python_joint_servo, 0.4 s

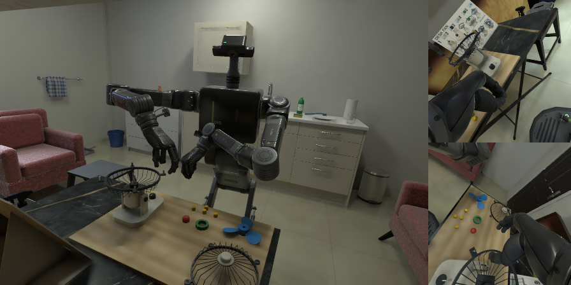R joints 99 49 -95 106 104 -52 -20, 460 -115 969, 3 0 -100, 30 95 1, 58, tips 15 10 124, 24 83 125, 6 83 125, -10 40 66, -22 39 60. L joints 63 2 -98 127 23 -98 82, 231 -120 839, 0 -1 -100, -81 59 -1, 0, tips 15 -42 124, 24 -50 125, 6 -51 125, -10 -41 60, -21 -40 55. Torso joints 272. Base. Camera 1086 239 1267, -92 -27 -28, -30 95 6
right.servo_j([1.734, 0.862, -1.664, 1.858, 1.809, -0.908, -0.343])
right.gripper.move(0.058)
right.move_thumb(0.015, 0.010, 0.124)
right.move_index(0.024, 0.083, 0.125)
right.move_middle(0.006, 0.083, 0.125)
right.move_ring(-0.010, 0.040, 0.066)
right.move_little(-0.022, 0.039, 0.060)
left.servo_j([1.101, 0.027, -1.707, 2.217, 0.399, -1.711, 1.433])
left.gripper.move(0.000)
left.move_thumb(0.015, -0.042, 0.124)
left.move_index(0.024, -0.050, 0.125)
left.move_middle(0.006, -0.051, 0.125)
left.move_ring(-0.010, -0.041, 0.060)
left.move_little(-0.021, -0.040, 0.055)
torso.move(0.272)
base.move(0.000, 0.000, 0.000)

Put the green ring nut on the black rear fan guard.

right.servo_j([1.642, 0.668, -1.778, 1.854, 1.496, -0.729, 0.024])
right.move_middle(0.006, 0.084, 0.125)
right.move_little(-0.021, 0.039, 0.060)
left.servo_j([1.098, 0.027, -1.712, 2.214, 0.395, -1.709, 1.432])
left.move_thumb(0.016, -0.045, 0.123)
left.move_index(0.023, -0.047, 0.124)
left.move_middle(0.006, -0.049, 0.124)
left.move_ring(-0.010, -0.042, 0.060)
torso.move(0.273)
